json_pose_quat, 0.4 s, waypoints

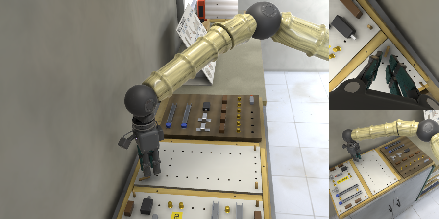R 910 11 75, 0 0 -100, 38 -92 0, 21. Base. Camera 770 837 777, 8 -85 -52, -100 -4 -9
{"arm": {"position": [0.910, 0.011, 0.075], "rotation": [0.002, 0.981, 0.194, -0.002], "gripper": 0.021}, "base": [0.000, 0.000, 0.000]}

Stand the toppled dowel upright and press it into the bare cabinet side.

{"arm": {"position": [0.908, 0.010, 0.065], "rotation": [-0.001, 0.983, 0.186, 0.001]}}
